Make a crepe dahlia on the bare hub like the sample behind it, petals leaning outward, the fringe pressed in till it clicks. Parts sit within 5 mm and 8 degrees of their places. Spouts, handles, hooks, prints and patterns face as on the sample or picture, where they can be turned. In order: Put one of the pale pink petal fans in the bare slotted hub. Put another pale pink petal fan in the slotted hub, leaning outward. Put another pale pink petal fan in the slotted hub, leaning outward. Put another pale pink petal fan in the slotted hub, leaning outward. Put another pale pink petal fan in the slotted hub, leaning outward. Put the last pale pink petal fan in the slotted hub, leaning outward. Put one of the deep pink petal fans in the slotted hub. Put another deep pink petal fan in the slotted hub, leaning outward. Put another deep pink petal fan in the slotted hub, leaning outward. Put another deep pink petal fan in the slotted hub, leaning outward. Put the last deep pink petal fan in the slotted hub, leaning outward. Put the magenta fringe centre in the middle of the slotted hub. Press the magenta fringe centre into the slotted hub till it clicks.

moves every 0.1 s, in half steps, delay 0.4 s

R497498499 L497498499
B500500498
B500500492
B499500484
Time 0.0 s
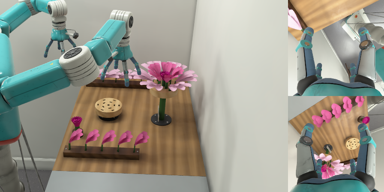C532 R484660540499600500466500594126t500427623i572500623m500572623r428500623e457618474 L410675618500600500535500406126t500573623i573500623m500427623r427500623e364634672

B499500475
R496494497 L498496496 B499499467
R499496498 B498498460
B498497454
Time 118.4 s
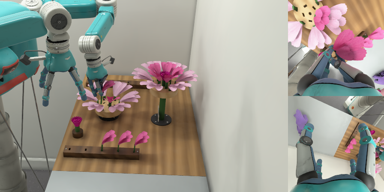C532 R446632461499600500543500590126t500427623i572500623m500572623r428500623e381592434 L465688568519598500598481500000t500478612i512500629m500473632r493500626e459618638

L515536555
L508556529
L503568510e510528493
L501568502e515528485
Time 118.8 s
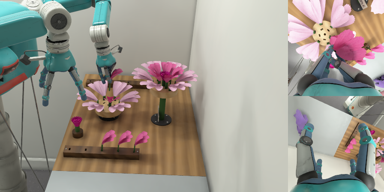C532 R446632461499600500543500590126t500427623i572500623m500572623r428500623e381592434 L471689589519598500598481500000t500478612i512500629m500473632r493500626e448614657

L498558501e511532487
L497542499e509524491
L497524499e506518495
L500510500e501510497
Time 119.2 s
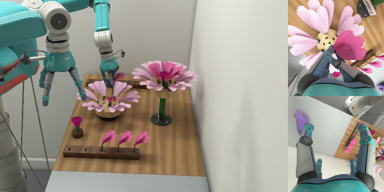C532 R446632461499600500543500590126t500427623i572500623m500572623r428500623e380592434 L473703593519598500598481500000t500478612i512500629m500473632r493500626e448619657

Le500504500
hold
hold
L496496502500492500500
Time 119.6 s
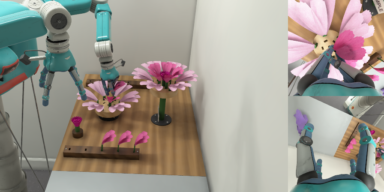C532 R446632461499600500543500590126t500427623i572500623m500572623r428500623e380592434 L473710593519598500598481500000t500478612i512500629m500473632r493500626e449623655

L495494503502482499500
L496494505502466499500
L497492506502450499500
L493490508503434501500
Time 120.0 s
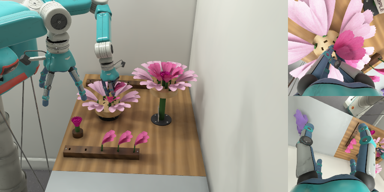C532 R446632461499600500543500590126t500427623i572500623m500572623r428500623e380592434 L473710593519598500598481500000t500478612i512500629m500473632r493500626e449623655

L491490509503422501500
L491490509504414503500
L489490510504410503500
L490490507504408503500e509502486
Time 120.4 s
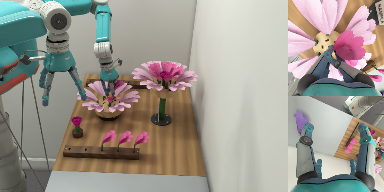C532 R446632461499600500543500590126t500427623i572500623m500572623r428500623e380592434 L472708595517598508591481536000t500478612i512500629m500473632r493500626e450624654

L488492506504408503500
L488494504501410502500
L488494504501410502500
L488494502502410504500
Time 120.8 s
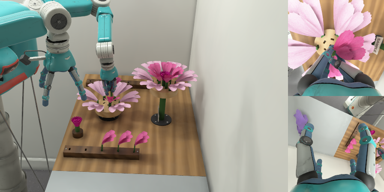C532 R446632461499600500543500590126t500427623i572500623m500572623r428500623e380592434 L470707596508598518558481579000t500478612i512500629m500473632r493500626e452625652

L488496502500410504500
L490498498499410503500
L489498497499408503500e491496514
L490498494498408501500e491490514
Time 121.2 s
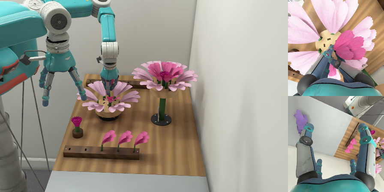C532 R446632461499600500543500590126t500427623i572500623m500572623r428500623e380592434 L467706597491598518487481597000t500478612i512500629m500473632r493500626e452627652

L490498494498410501500e487496518
L489498492496410502500e484496522
L489500492496408502500
L487502493497410504500
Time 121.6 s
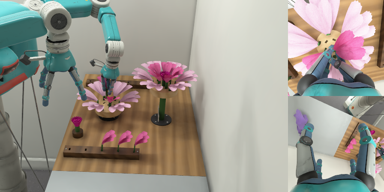C532 R446632461499600500543500590126t500427623i572500623m500572623r428500623e381592434 L465706596480598508435481574000t500478612i512500629m500473632r493500626e450626654

L486502494497410504500
L487504496496412502500
L487506496496420502500
L489506497496434502500
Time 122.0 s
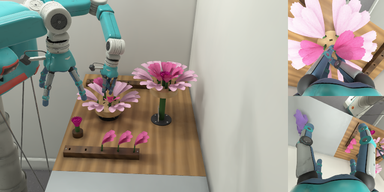C532 R446632461499600500543500590126t500427623i572500623m500572623r428500623e381592434 L463707594479597492403480517000t500478612i512500629m500473632r493500626e446625659

L492506497498448501500
L493506499498464501500
L495504498500480500500
L497500499500492500500
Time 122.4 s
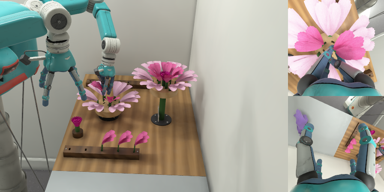C532 R446632461499600500543500590126t500427623i572500623m500572623r428500623e381592434 L460708592487596477414478454000t500478612i512500629m500473632r493500626e442624664

L498498501
hold
hold
hold
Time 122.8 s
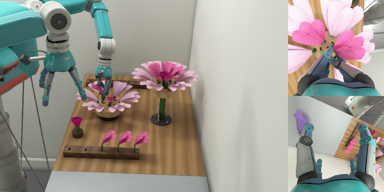C532 R446632461499600500543500590126t500427623i572500623m500572623r428500623e381592434 L460710592492596474424477440000t500478612i512500629m500473632r493500626e441624665

L501500497
L503502492
L503504492
L503504492
L503504492501500497500
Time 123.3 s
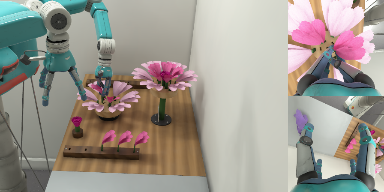C532 R446632461499600500543500590126t500427623i572500623m500572623r428500623e381592434 L460710592492596474424477440000t500478612i512500629m500473632r493500626e441624665

L503506496
L500506500500500500500
L498506501
L498506501
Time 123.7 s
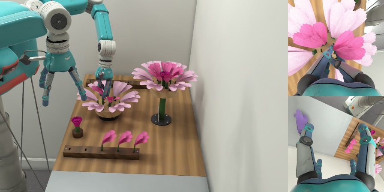C532 R446632461499600500543500590126t500427623i572500623m500572623r428500623e381592434 L461711590492596475423478440000t500478612i512500629m500473632r493500626e443626664

L499504503
L499502503
L499502503
L498504501
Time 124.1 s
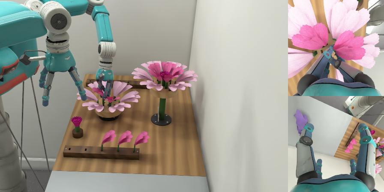C532 R446632461499600500543500590126t500427623i572500623m500572623r428500623e380592434 L461713590492596475423478440000t500478612i512500629m500473632r493500626e443627663

L498504501
L498504501
hold
hold
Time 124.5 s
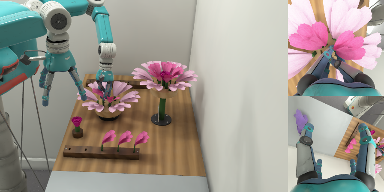C532 R446632461499600500543500590126t500427623i572500623m500572623r428500623e381592434 L461714590492596475423478440000t500478612i512500629m500473632r493500626e443628663

L498502501
L498508501
L498512501
L498514501
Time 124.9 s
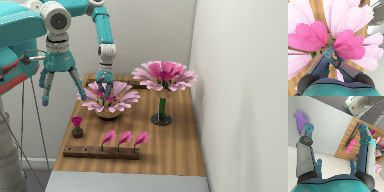C532 R446632461499600500543500590126t500427623i572500623m500572623r428500623e381592434 L461715590492596475423478440000t500478612i512500629m500473632r494500626e443628663

L497512499
L499510498
hold
hold
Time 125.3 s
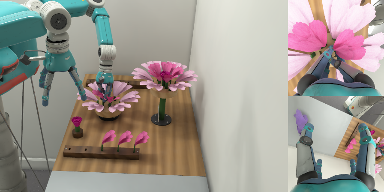C532 R446632461499600500543500590126t500427623i572500623m500572623r428500623e381592434 L461717590492596475423478440000t500478612i512500629m500473632r494500626e443630663

hold
Li507500501r487500505
Lt500498498i508500502m500509498r485500506
Lm500508498r484500505
